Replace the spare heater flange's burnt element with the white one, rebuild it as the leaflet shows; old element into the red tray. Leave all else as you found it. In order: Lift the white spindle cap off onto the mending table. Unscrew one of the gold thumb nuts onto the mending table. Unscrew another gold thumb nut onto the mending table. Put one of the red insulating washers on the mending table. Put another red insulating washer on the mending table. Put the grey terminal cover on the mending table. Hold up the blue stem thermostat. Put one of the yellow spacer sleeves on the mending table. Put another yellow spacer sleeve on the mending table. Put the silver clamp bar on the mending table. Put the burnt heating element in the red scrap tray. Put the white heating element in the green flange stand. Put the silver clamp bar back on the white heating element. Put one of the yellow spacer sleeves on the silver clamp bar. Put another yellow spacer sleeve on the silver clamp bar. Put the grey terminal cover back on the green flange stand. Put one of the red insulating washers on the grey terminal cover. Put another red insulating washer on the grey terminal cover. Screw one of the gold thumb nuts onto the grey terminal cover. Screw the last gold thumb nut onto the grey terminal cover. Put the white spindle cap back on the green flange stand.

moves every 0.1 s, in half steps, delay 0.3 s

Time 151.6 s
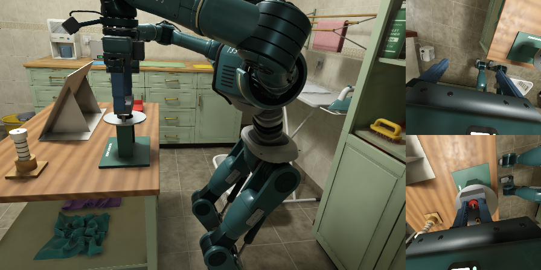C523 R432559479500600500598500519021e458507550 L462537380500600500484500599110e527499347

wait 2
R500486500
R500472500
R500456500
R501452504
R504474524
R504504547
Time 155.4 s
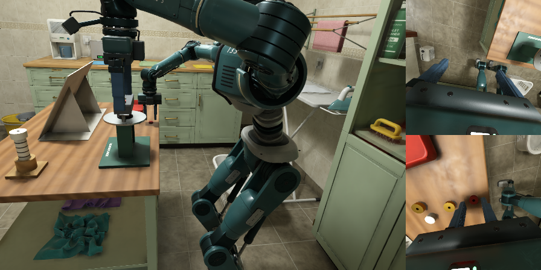C523 R440603546500600500598500519035e492526597 L462537380500600500484500599110e527500347

R498410454
R497414444
R496420436e458464467
R495428426
R495436420500500500500
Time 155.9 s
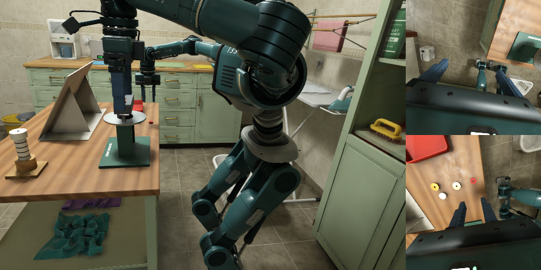C523 R440578537500600500598500519035e487520594 L462537380500600500484500599110e527500348

R494444416
R495450411
R495456407
R495464405e452468423
R494470403e458468421
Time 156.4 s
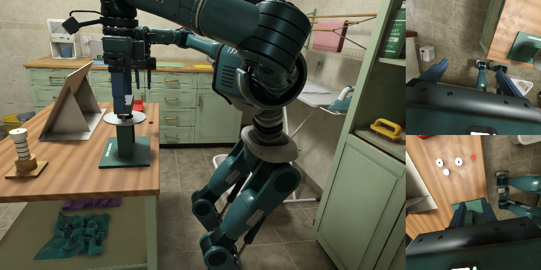C523 R439560516500600500598500519035e473510580 L462537380500600500484500599110e527499348

R494472401e463470417
R495478399
R495482399
R495488399
R495492399
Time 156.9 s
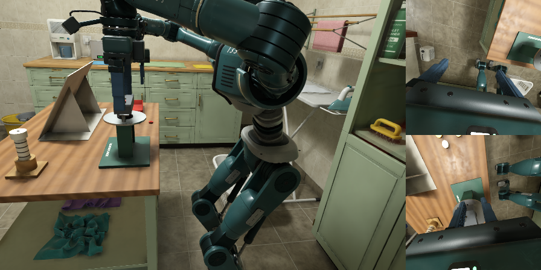C523 R438551489500600500598500519035e462503557 L462537380500600500484500599110e527500347

R494498403
R495502411
R497506432
R497506459
R497504484
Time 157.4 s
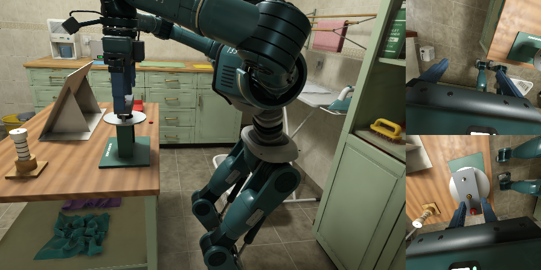C523 R437548462501600500598499519035e458501532 L462537380500600500484500599110e527500348

R499502496
hold
hold
hold
hold
